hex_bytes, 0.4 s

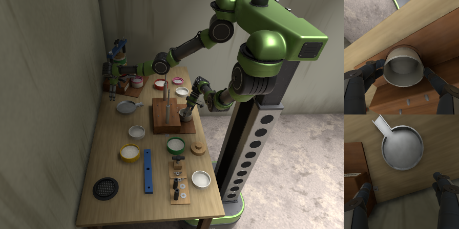R -331 1005 1292, 0 100 0, -18 0 -98, 126, tips 0 -75 146, 12 74 147, -12 74 147. L 170 1077 1196, -16 98 9, -49 0 -87, 80, tips 0 54 146, 12 -41 146, -12 -45 147. Base. Camera 1135, 4 68 73, 100 -6 0

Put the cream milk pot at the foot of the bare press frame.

8008008008008008000008008008008008008008008008007E180273F80080280E4BB8008BF7FC80075E80780075F806800800800
